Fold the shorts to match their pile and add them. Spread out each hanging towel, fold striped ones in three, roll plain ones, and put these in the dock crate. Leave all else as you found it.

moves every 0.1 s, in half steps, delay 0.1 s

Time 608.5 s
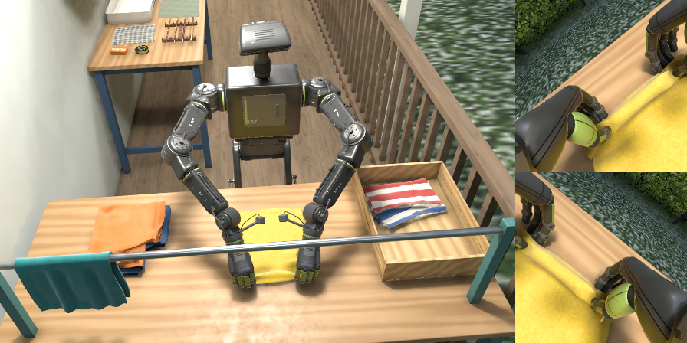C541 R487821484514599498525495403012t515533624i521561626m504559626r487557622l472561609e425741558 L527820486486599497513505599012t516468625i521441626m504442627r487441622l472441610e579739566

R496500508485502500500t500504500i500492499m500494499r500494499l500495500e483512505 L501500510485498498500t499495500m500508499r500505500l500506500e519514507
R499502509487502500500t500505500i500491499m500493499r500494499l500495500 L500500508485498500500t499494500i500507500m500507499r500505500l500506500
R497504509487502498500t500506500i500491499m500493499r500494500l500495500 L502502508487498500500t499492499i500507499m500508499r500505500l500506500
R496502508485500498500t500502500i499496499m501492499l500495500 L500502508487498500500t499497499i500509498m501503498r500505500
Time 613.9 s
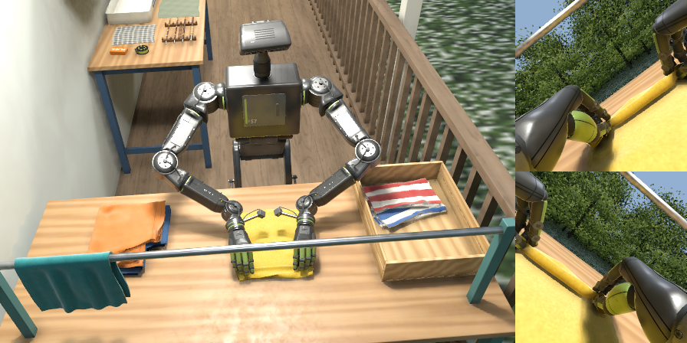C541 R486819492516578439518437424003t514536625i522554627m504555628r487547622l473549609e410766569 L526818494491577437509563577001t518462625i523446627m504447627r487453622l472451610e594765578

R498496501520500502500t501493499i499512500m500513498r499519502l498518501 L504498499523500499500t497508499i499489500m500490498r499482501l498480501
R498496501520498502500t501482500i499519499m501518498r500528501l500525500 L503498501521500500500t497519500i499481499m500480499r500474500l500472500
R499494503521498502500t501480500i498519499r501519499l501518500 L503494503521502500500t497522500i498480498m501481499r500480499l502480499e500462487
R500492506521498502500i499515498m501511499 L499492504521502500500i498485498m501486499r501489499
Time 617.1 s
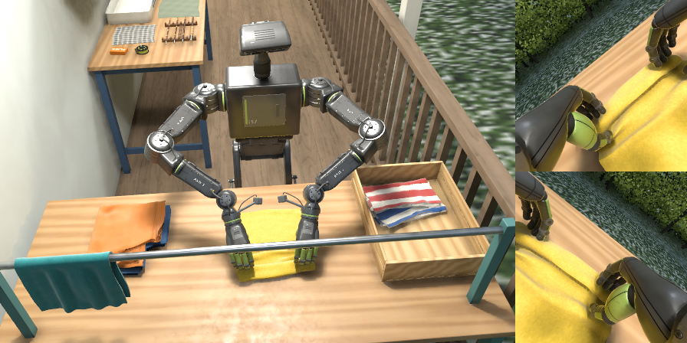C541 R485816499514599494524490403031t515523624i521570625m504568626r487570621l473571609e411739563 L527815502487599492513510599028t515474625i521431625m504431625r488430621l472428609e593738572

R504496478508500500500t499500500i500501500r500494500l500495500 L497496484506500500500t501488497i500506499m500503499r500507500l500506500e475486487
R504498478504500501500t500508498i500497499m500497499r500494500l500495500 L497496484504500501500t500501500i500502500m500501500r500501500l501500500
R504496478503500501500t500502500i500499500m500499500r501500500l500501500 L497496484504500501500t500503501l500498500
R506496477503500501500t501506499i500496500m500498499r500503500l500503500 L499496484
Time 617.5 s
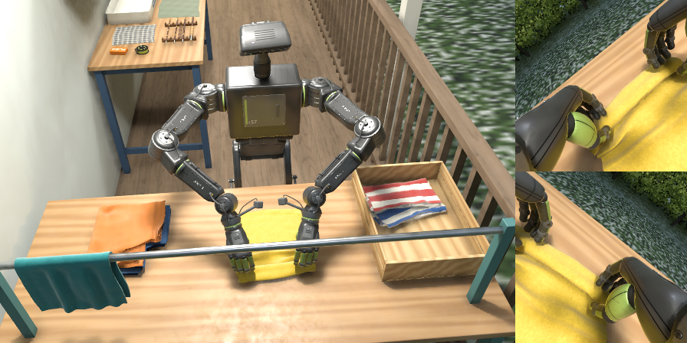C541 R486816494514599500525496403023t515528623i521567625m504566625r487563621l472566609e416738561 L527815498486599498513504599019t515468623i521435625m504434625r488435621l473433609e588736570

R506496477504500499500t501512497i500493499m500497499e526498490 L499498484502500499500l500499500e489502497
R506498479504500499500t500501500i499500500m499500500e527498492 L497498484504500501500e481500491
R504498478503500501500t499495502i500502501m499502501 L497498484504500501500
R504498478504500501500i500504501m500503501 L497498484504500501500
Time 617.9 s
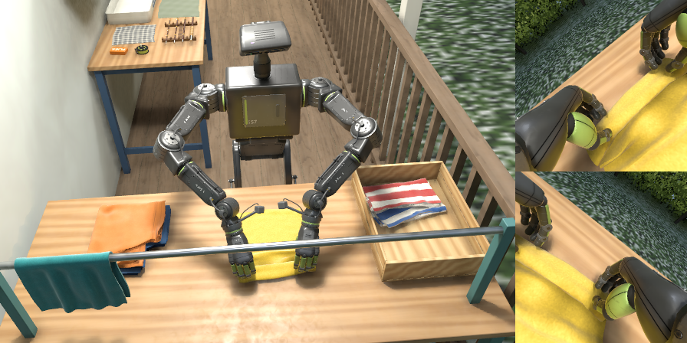C541 R487816489514599503525499403014t516534623i521564625m504564625r487567621l472569609e421738559 L526814494486599501513501599023t515472625i521434625m504434625r488433621l473431609e585735568

R503504482506500500500t500495501 L498504488506500500500
R503510489509498501500 L500510492508502500500
R501518496509498501500 L501518497508502500500
R500520500506500500500 L500520500506500500500
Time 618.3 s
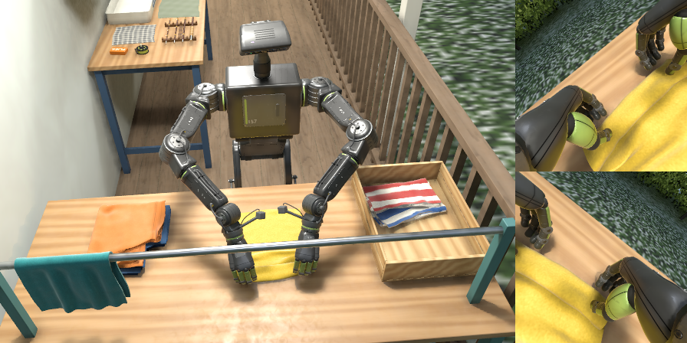C541 R487818485513599509526505403024t515527624i521566625m504567625r487567621l472569609e426742558 L526817492486599506514496599023t515472625i521434625m504434625r488433621l473431609e582738567

R499518503 L499518503504500501500
R499514503 L499514503
R499508503500500500500 L501508502
hold
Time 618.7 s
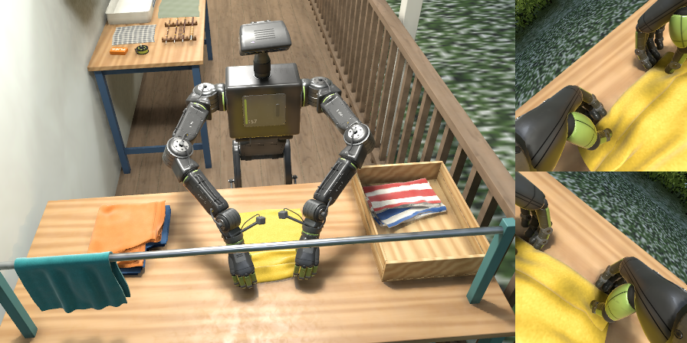C541 R487821485513599511525507404024t515527624i521566625m504567625r487567621l472569609e427744558 L526820492486599509514493599023t515472625i521434625m504434625r488433621l473431609e581741566

hold
hold
R501498502t500503500i500499500m500499500r500494500l500494500 L501498502t500496499i500501500m500501500r500506500l500506500
R501494502503500501500t500511498i500494499m500497499 L501494502502500499500t501488497i500505499m500503499
R501490502t501519494i500490497m500495498 L501490502t501481494i500509497m500505498
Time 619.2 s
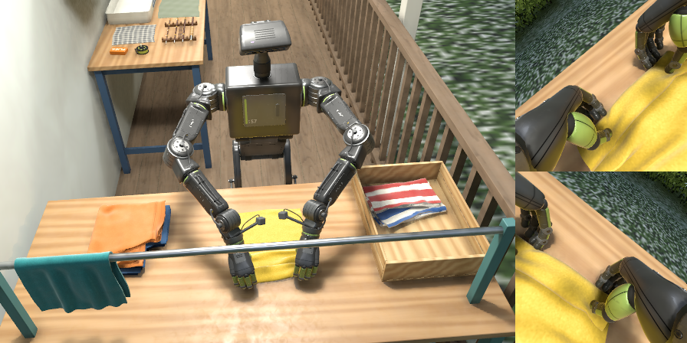C541 R487821485513599511525508404023t515528624i521566625m504566625r487564621l472566609e427744557 L526820492486599509514493599022t515471624i521435625m504434625r488436621l472434609e580741566

R500490500503500501500t502521493i500489497m500494498r500497500l500497500 L500490500502500499500t502480493i500510497m500505498l500502500
R499494498m500495499r500498500 L500494500t501487495m500504499r500501500l500502500
R501498497r500498500l500498500 L501498497503500501500t501492497r500501500
R500502500i499494498m500497499r500498500l500498500 L501502497t501492497i500506499m500502500r500502500l500502500
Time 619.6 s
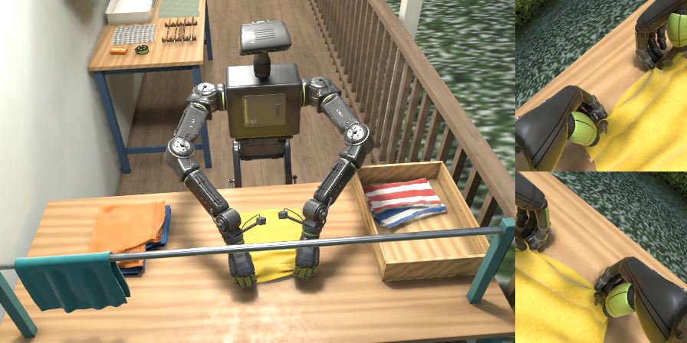C541 R487820485512598513525510404001t516543620i521559624m504560624r487560621l472562609e428744557 L526819491486598511514491599002t516457620i521440624m504440623r488439621l472438609e580741566

R498506501t500506499i499495499m500498500r500498500l500498500 L500506500500500500500t501493498
R499508503t500503499i499496499m500499500r500498500l500498500 L499506503t500495499i500505499r500502500l500502500
R499506504t500500501i500497500m500500501r500498500l500498500 L499506503t500498500i499504500r500502500l500502500
R499504504t500498501i500498500r500498500l500498500 L499504503t500500501i499502500m500500501r500502500
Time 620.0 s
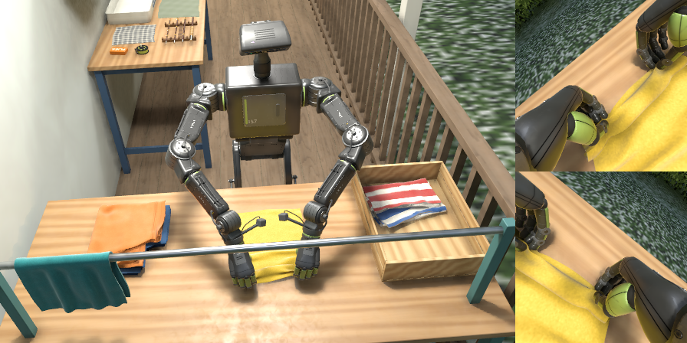C541 R487822484512598513525510404001t516543621i521559624m504559624r487558621l472559609e428745557 L526821491486598512514490599002t516457621i521441624m504441624r488442621l472440609e579742566

Rt500496502i500499500 Lt499502501i500501500l500502500
Rt499495502r500498500l500499500 Lt500503501r500502500
Rt499495502
Rt499495502i500500501m500501501 Lt499504501l500501500
R499502503t499498501i500499500m500500501l500499500 L501502504t500501501i500501500
R499500498494500500500t500505498i500495498m500498499 L502502499494498500500t500494498i499505499m500501500
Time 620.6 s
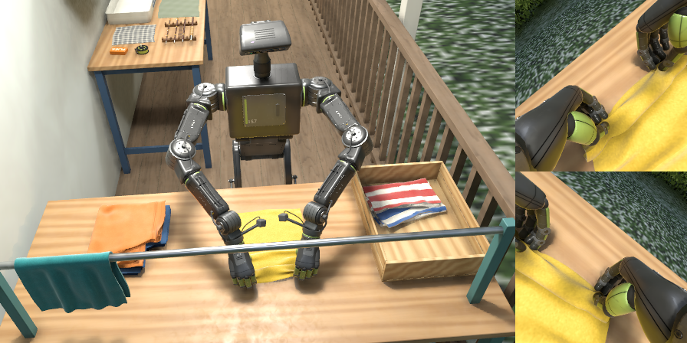C541 R487822484512598513525509404004t516540623i521559625m504560625r487555621l472557609e429746557 L526821490486598511514491599004t516460623i521441625m504442624r488444621l472443609e579742566

R499500498489500499500t501514495i500491497m500494498r500499500l500498500e498494501 L501502497489498499500t501486495i499508497m500503499e497492497
R496500501485500498500t501516494i500491497 L503500501485498498500t501484494i499509497m500504499r500501500
R495500506482502497500 L502500506482498497500l500501500
R498498507480502498500i499490497m500497499r500499500 L501500510480498498500
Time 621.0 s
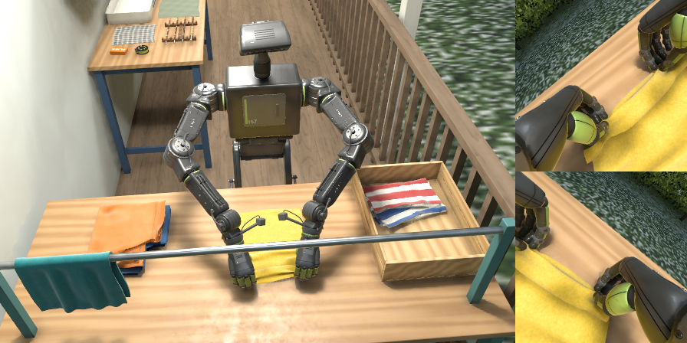C541 R487822484513599503525499403000t517543622i521557625m504556624r487554621l472555609e426743558 L526821490487599501513501599001t516458622i521442625m504443624r488445621l472443609e580740566

R499500509483502499500m500496499 L502500508483498499500t502485494i500510497m500503499r500501500
Rt501514494r500498500l500499500 L502502506m500504499l500501500
Ri499489496 L501502504498500501500i500511496r500501500
Rt501514494m500495498l500498500 Lt501485494r500501500
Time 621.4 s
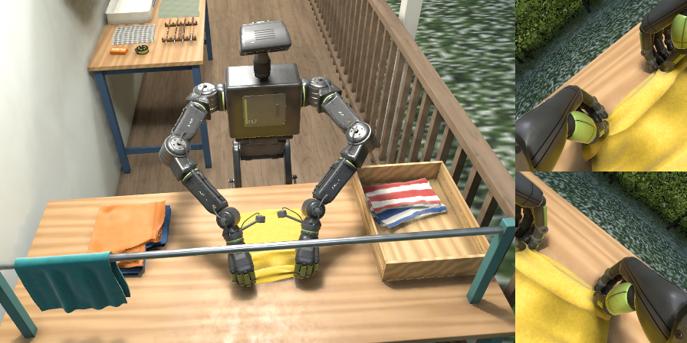C541 R487822484514599495524492403000t517543622i521557625m504556625r487553622l472555609e424743558 L526821490487599493512509599000t516458622i521441625m504444624r488446621l472444609e583740567

Li499512496l500501500
R499500503t501515494 Lr500501500
Lm500504498
Rr500499500 Lt501484493
Ri500488496 Lr500501500
R499500503498500501500m501495498 L501500504497500499500
R499496503494500500500 L501498504494500500500
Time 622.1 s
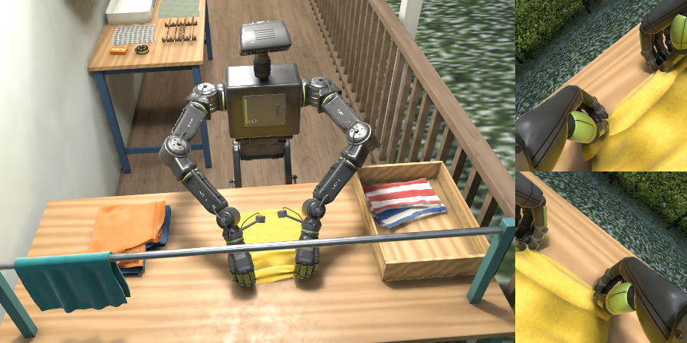C541 R487822484514599495524492403000t516543622i521557625m503556625r487552622l472553609e424743558 L526821490487599493513509599000t516458623i521441625m504444624r488447621l472445609e583740567

R499492504487500500500 L503492503489498499500
R497486505481502500500 L503486501483498499500
R497482505477502499500r500499500e479516507 L503484501479498498500
R499480504476502497500 L502482499477498499500
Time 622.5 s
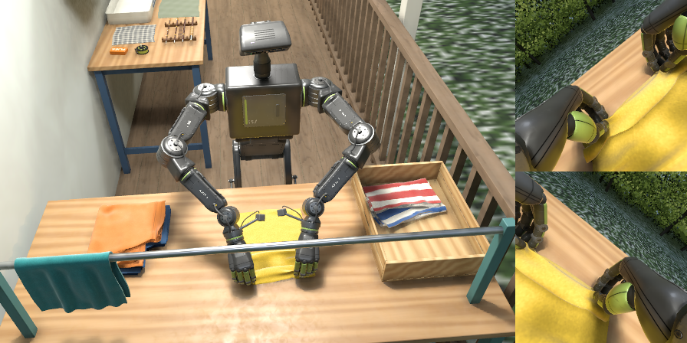C541 R487819484514597482524479405000t517543622i522557626m504555625r487551622l472553609e419745560 L527818489488597481512521597000t516457623i521441626m504444624r488448621l472445609e587743569

R501480504476502497500 L501480496475498499500
R499484503477502499500 L500482494475498499500
R499482503475502499500m500495498 L500484494477498499500
R499484503474502498500t501515494 L500484494477498499500e504524505
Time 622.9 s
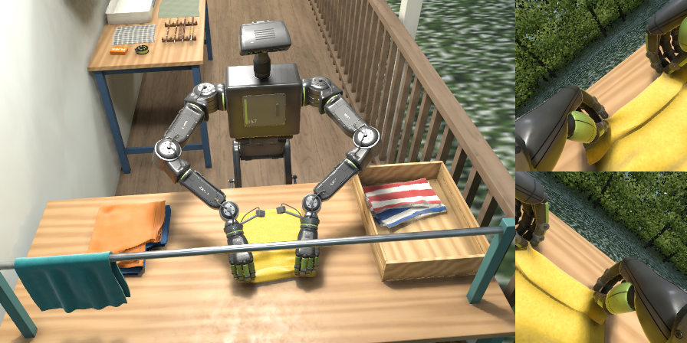C541 R487816484515593467522464409000t517544622i522557626m504555625r487551622l472553609e414751562 L527815488488593465510536593000t516457622i521441626m504444624r488448621l472445609e590749571

R499486504476502497500l500499500 L501486497474498498500e501524504
R499488509477502499500i499487495 L499488504474498498500e504528507
R500488515477502499500 L500490513477498499500e507532510
R500492519479502498500t500515493m501494497 L502492518481498500500
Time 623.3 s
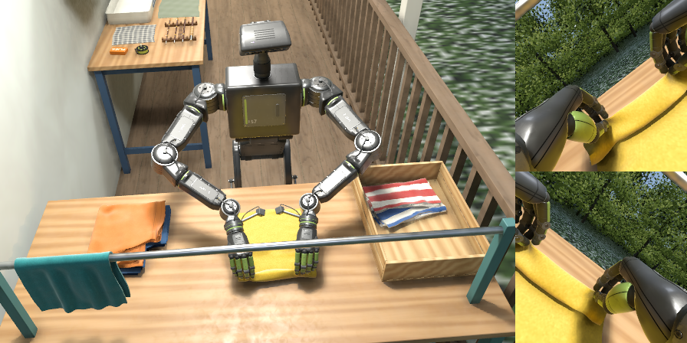C541 R487813484516585450520448417000t517544623i522557626m504555625r487551622l472552609e411758565 L527812487490585448510552585000t516457622i521441626m504444624r488448621l472445609e592754573

R498494521483502499500i498487495r500499500 L500494521483498499500
R499498523485502498500 L498496521485498498500
R499498523485502498500e494516508 L498498521485498500500
R497500524487500500500 L499500523487500500500
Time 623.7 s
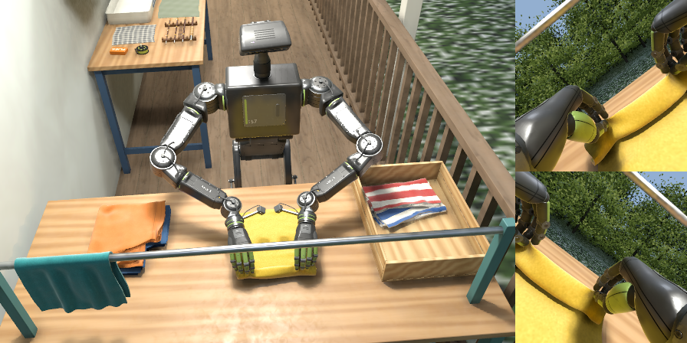C541 R487812488516578439518437424000t517544622i522557626m504555625r487550622l472552609e409762568 L527811490492578438509562578000t516457622i521441626m504444624r488448621l472445609e594759576

R499500523489500499500 L499500523489500499500
R499502523492502500500 L499500523492500500500
R498502521494500500500 L498502521494500500500
R499502517496500499500 L499502517496500499500
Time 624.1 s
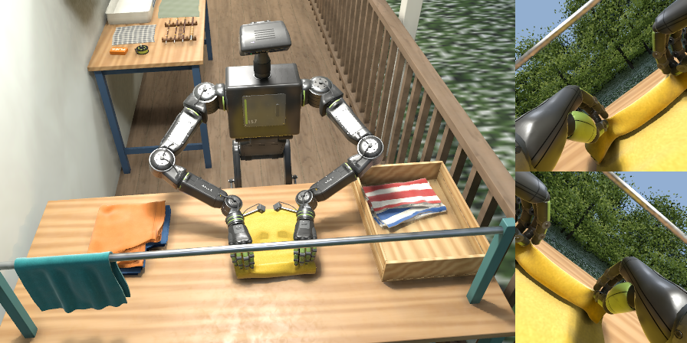C541 R486812493516573434517432429000t517545622i521557626m504555625r487550622l472552609e407765570 L526811495492573432508568573000t516456622i521441626m504444624r488448621l472445609e595763578

R500502513496500499500 L500500513496500499500
hold
hold
L501498502
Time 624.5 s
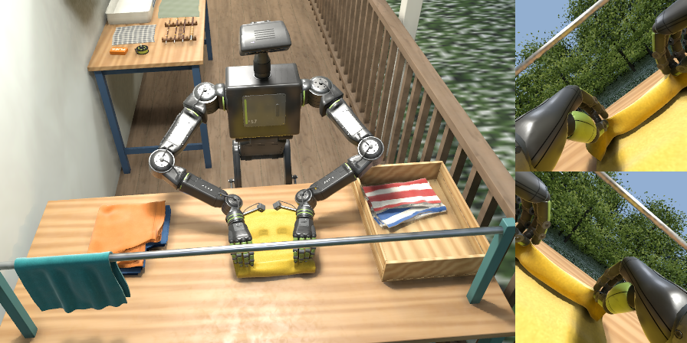C541 R486812494516571432517430431000t517545622i521557626m504555625r487550622l472552609e407766570 L526811497492572431509570571000t516456622i521441626m504444624r488448621l472445609e596763578

hold
R499498503 L499500503
R499500504 L499502504
R500504508 L498504507498500501500
R500508513 L499508511
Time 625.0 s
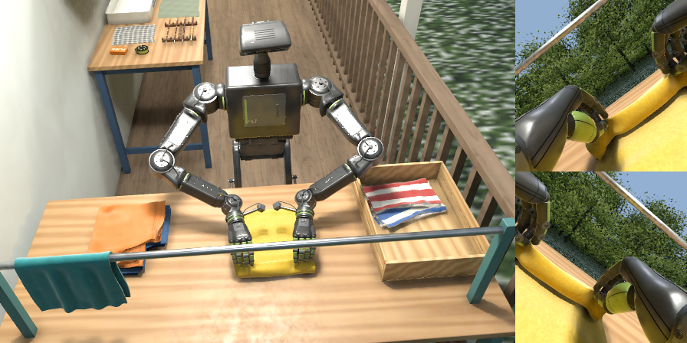C541 R486813495516571432517430431000t517545622i521557626m504555625r487550622l472552609e407767570 L526812497492571430509570571000t516456622i521441626m504444624r488448621l472445609e596764578

R498510515497502499500 L500510513498500501500e496504499
R498508513 L498508513
R500508513 L498506513
R500508515 L500510515
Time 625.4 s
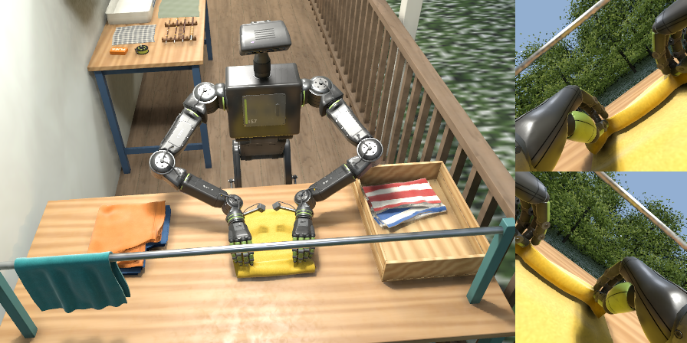C541 R486815498516571431516429431000t517545622i521557626m504555625r487550622l472552609e407769572 L525815500492571430508571570000t516456622i521441626m504444624r488448621l472445609e595765579

R498508515 L500508515
R498508515 L498508515
R500510513503500501500 L500510513
R499510509504498501500e501496497 L501510510504500501500
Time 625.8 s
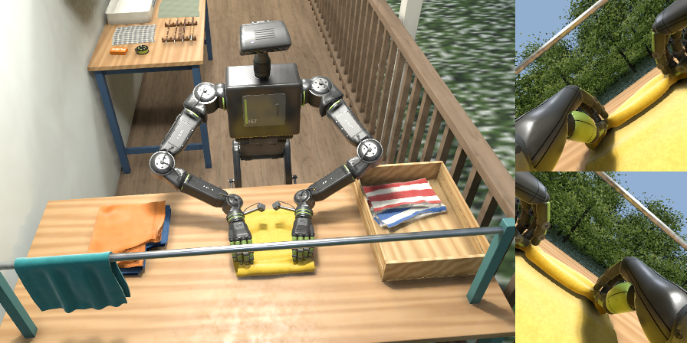C541 R486818500516571431516430431000t517545622i521557626m504555625r487550622l472552609e406770573 L525817502492571430508571570000t516456622i521441626m504444624r488448621l472445609e596767580

R499508504504498501500 L501508504506500500500
R500502494504500501500 L501502496504500501500
R500500487504500501500 L499498490504500501500
R501496489 L501498489
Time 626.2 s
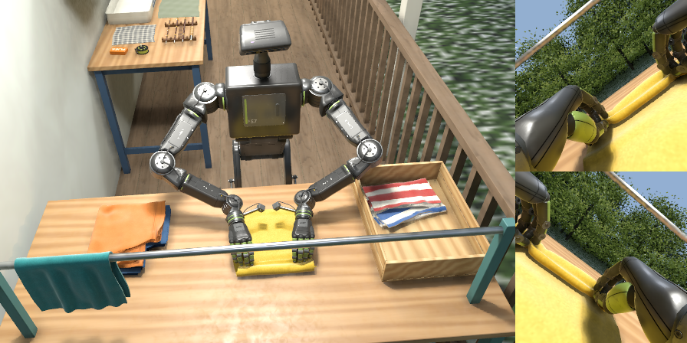C541 R486819499516574434517432429000t517545622i521557626m504555625r487550622l472552609e407769572 L526818502491574433508568573000t516456622i521441626m504444624r488448621l472445609e595767579

R502496493502500499500 L501498491502500499500
hold
hold
hold
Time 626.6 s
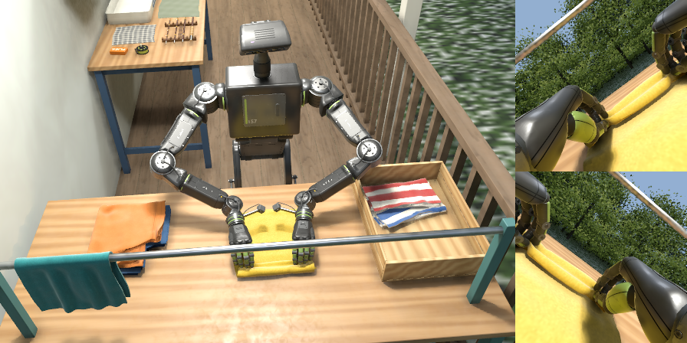C541 R486819498516574435517433428000t517545622i521557626m504555625r487550622l472552609e407769571 L526818500491574434508567574000t516456622i521441626m504444624r488448621l472445609e595766579

R499498503509498501500t500514494i499487495m500495498r500501500 L499496503508502500500t501486494
R501496502520498502500t500505497i499494497m500500499r500506500l500505501 L499494503519502500500t501495497i499507497m500500499r499495501l500496500
R501494502521498502500t499491501i499503499m500507500r501508500l500511500 L501492502521502502500t500508501i500498499m500494501r500491500l500490500e505466490
R501494502521498502500t498483502i499508500m500511500r500512500l500513500 L501492502521502502500t499516502i500493500m500491501r500487500
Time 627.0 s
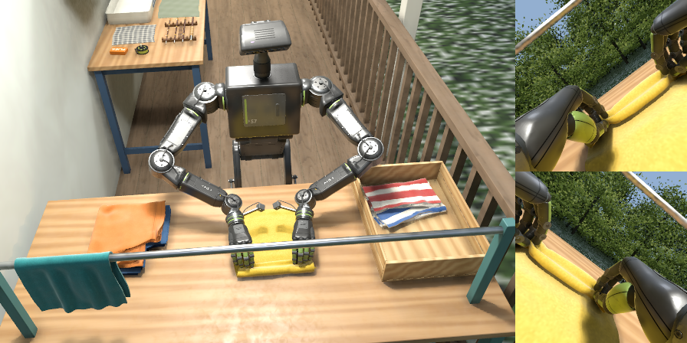C541 R486819499516581444519441421000t516543622i521558625m504557625r487554621l472557610e406765570 L526818501490581442509559580002t516458622i521441625m504442624r487444622l472441609e596762578

R499492503523498501500t499482502i500509500m500511500r501508500l500508499 L501492504523502501500t499517502i500492500m500491501r500491500l500493500
R499492504523498501500m500506500r500509500l501507500e500464487 L501492504523502501500m500495500r500494500l501494500
R499492504521498502500t500496500i500502500e502462487 L501492502521502502500t500504501i500498500
R501492502521498502500 L501492502521502502500
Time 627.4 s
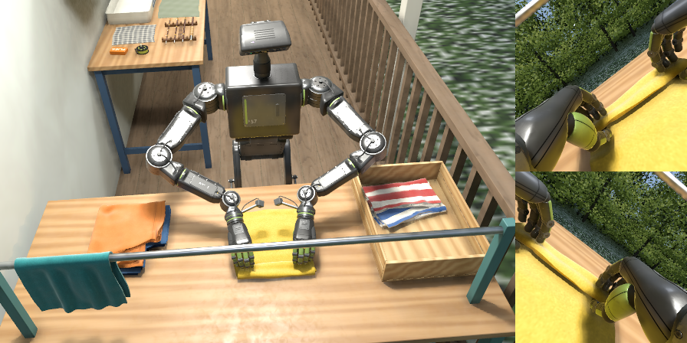C541 R486819499516589458520456413026t515526624i521567625m504567625r488565621l473568609e406758568 L526818502489589457510544589026t515474624i521433625m504434625r488434622l473432609e597755576

R501492502523498501500l500501500 L501492504523502501500t500499500r500499500l500499500
R499492503523498501500 L501492504523502501500
R499492503521498502500 L501492502521502500500
R501490502522498504500 L500490500521502500500
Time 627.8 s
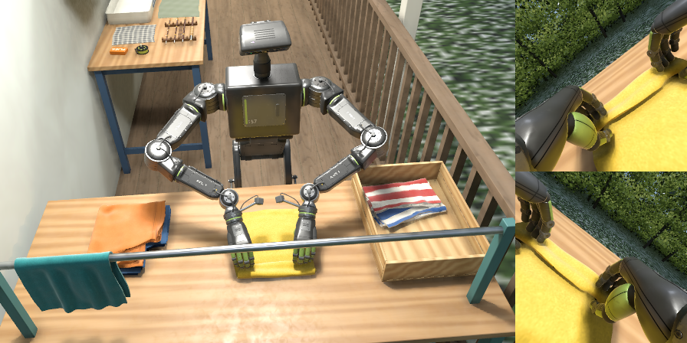C541 R486818500515595474522471407025t515527624i521566625m504567625r488567621l473569609e407751566 L526817502488595473511529595025t515473624i521433625m504433625r488433622l473431609e596749575

R503488495522498504500 L498488494523502501500e480456483
R504488486523498501500 L498488488523502501500
R505488482523498501500 L498488482521502502500
R502486479521498502500e534458481 L499488477521502502500
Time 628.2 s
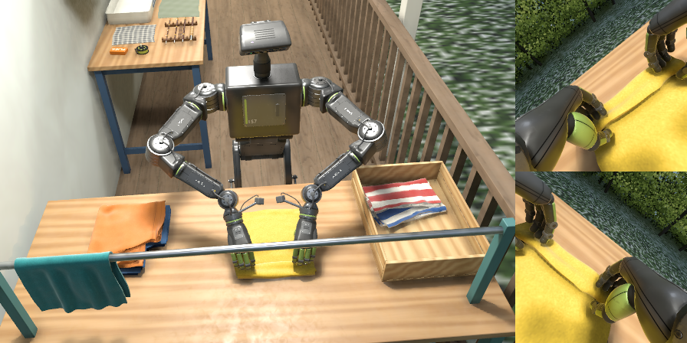C541 R486816498514599492524489404025t515527624i521566625m504567625r488567621l473569609e411743563 L526815500487599489512512598025t515473624i521433625m504433625r488433622l473431609e592740571

R502484474521498502500 L502486474523502501500
R501486470521498502500 L504484472521502502500
R501488464521498502500 L503486463521502502500
R503492461521498502500 L500492460521502500500e452510481
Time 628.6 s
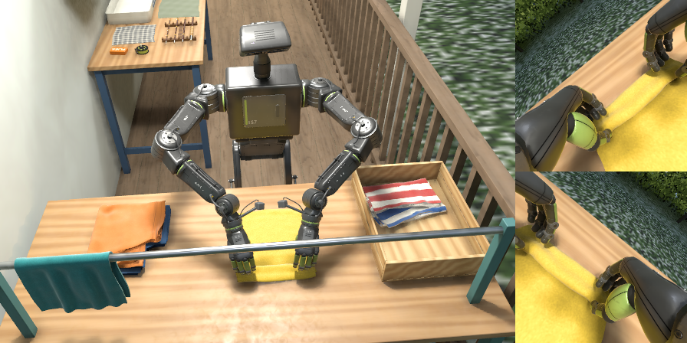C541 R486814492512599508526505403025t515527624i521566625m504567625r488567621l473569609e419738559 L526813494486599506514495599025t515473624i521433625m504433625r488433622l473431609e585736568

R503496476 L499496475513502500500e467510487
R503498495504500499500
hold
R499496504
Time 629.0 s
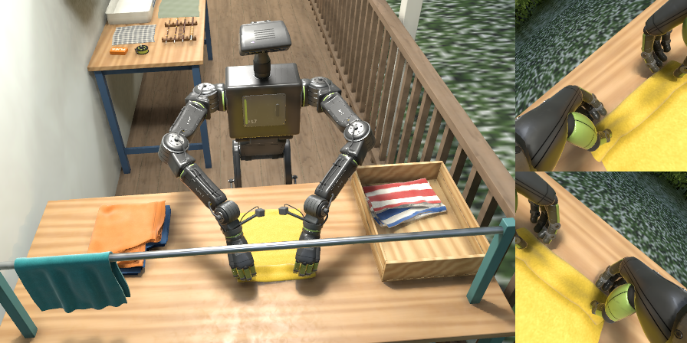C541 R487814488512598514526511404025t515527624i521566625m504567625r488567621l473569609e423739558 L526813491486598512515490598025t515473624i521433625m504433625r488433622l473431609e581737566

hold
hold
R499500498 L501500497
R501502496 L500502494
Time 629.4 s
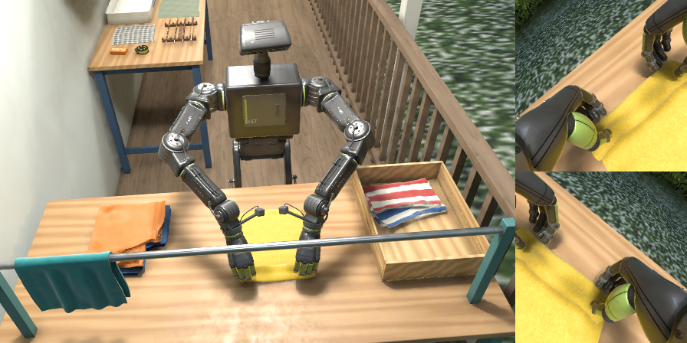C541 R487814488513598514526510404025t515527624i521566625m504567625r488567621l473569609e424739558 L526813490486598512515490598025t515473624i521433625m504433625r488433622l473431609e580737566

R501504491 L500504492
R503506489 L501508489500498500500
R503508489 L500510487
R503510489 L500510487
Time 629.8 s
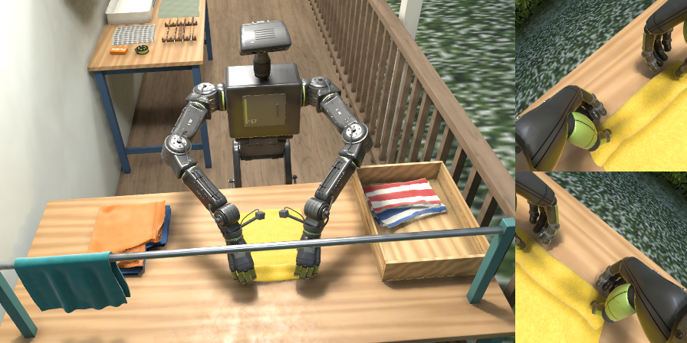C541 R487816485512598514526511404025t515527624i521566625m504567625r488567621l473569609e426742558 L526815487486598512514490598025t515473624i521433625m504433625r488433622l473431609e578740565

R501510491 L501510491
R501514496 L501514496500500500500
R500516500 L500516500
R499514503 L499516503
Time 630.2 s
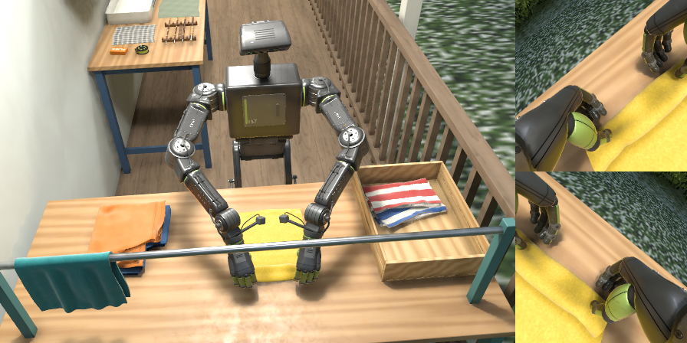C541 R488820483513598514526510404025t515527624i521566625m504567625r488567621l473569609e428745557 L526819486486598513514489598025t515473624i521433625m504433625r488433622l473431609e576743565

R499512503 L501512502
R499510503 L501508502
hold
Rt500501501 Lt500499500
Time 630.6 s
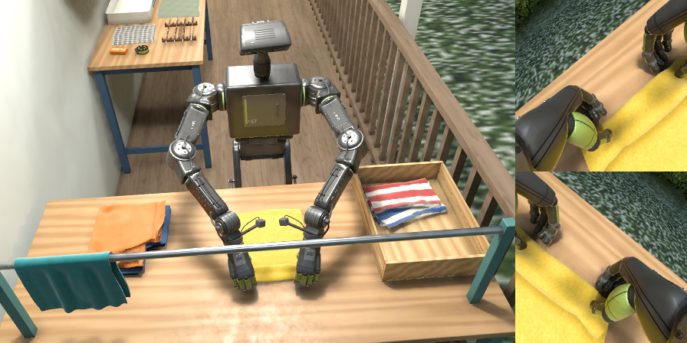C541 R487821483513598514526510404025t516527624i521566625m504567625r488567621l473569609e429746557 L526820485486598513514489598025t515473624i521433625m504433625r488433622l473431609e575745565

R501498504t499501501
hold
L499500504
R501504504 L499504504
R501510504 L499508504
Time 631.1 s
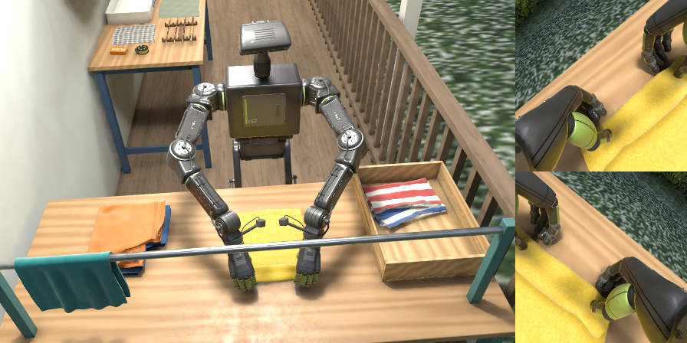C541 R488822484513598514526510404024t515528625i521566625m504567625r488567621l473569609e429746557 L526821486486598513514489598024t515473624i521433625m504433625r488433622l473431609e575745565

R501510504t500500499
hold
L499506503t500500501
R499508504
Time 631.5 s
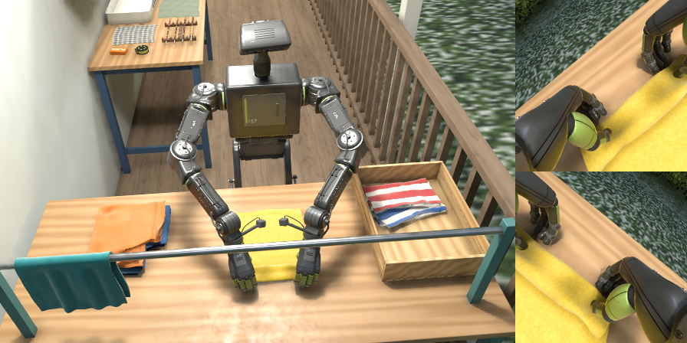C541 R488822484513598514526510404024t515527624i521566625m504567625r488567621l473569609e430747557 L526821486486598512514490598024t515472624i521433625m504433625r488433622l473431609e575746565

R499508504
L499508504t501500500
Rt500499501
L499506503
R501510504
hold
Rt501499501
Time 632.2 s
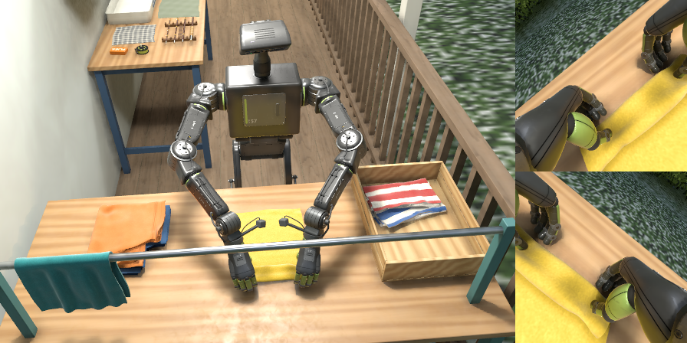C541 R488822484513598514526510404024t515528625i521566625m504567625r488567621l473569609e430747557 L526821486486598513514489598024t515473624i521433625m504433625r488433622l473431609e575746565

hold
Lt501501500
hold
R499510504501500502500t501505500i500495500m500496500r500495500l500495500 Lt500495500i500505500m500504500r500505500l500505500
R499510504504500501500t500506500 L499506504503500501500t500496500
R499510504506500500500i500495500m500496501r500495500l500495500 L500508506504500501500t500495500i500505500m500504500r500505500l500505500
R500512506509500501500t500501500i500494500m500496501r500495500l500495500 L500508506506500500500t500495500i500505500m500505500r500505500l500506500
R500512506509500501500t500500499i500495500m500495500r500495500l500495500 L500508506506500500500t500495500i500505500r500505500l500505500
